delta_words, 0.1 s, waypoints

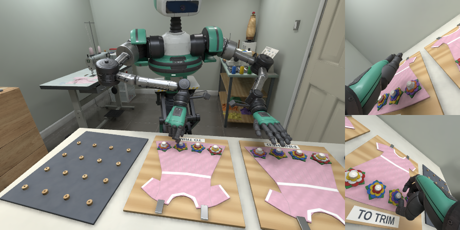R 18 416 592, 0 100 -2, -34 -2 -94, 12, tips 17 28 106, 18 66 108, 7 44 74, -10 40 66, -21 39 59. L 331 412 533, -3 87 -49, 1 49 87, 30, tips 55 -104 74, 27 -143 97, 4 -154 102, -18 -145 97, -39 -121 88. Base. Camera 1264, -1 45 89, 100 3 0

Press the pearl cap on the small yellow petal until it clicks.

R left 1 tipaway 0 open 1t499500500i500500500m499500500r501500500l500500499 L left 1 tipaway 0 open 1t501501501r500500500l499498497 B500500500
